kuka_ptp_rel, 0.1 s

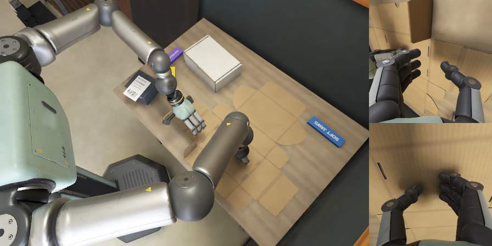R joints 92 13 -126 65 -57 16 34, 623 -138 20, 0 0 -100, -40 92 0, 29, tips 0 -23 144, 23 24 145, 0 24 145, -23 24 146. L joints 72 39 -92 109 -48 -17 82, 509 16 72, 21 -48 -85, -33 78 -53, 38, tips 0 29 145, 23 -27 146, 0 -26 147, -23 -27 147. Torso joints 780. Base. Camera 440 -352 967, 4 41 -91, 94 -33 -11

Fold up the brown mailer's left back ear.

R: GRIP(35.7)
L: PTP_REL {A1 0.97, A2 -0.77, A3 -0.02, A4 -4.18, A5 -1.30, A6 2.82, A7 -1.74}
L: GRIP(38.1)
